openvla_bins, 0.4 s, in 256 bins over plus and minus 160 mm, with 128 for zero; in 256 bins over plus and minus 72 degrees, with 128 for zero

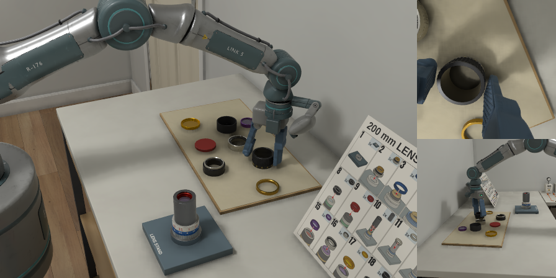R 170 50 1282, 1 85 52, 91 21 -35, 64. Base. Camera 757, 0 -85 -53

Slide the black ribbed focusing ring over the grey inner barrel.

128 128 128 128 128 128 117 128 128 128
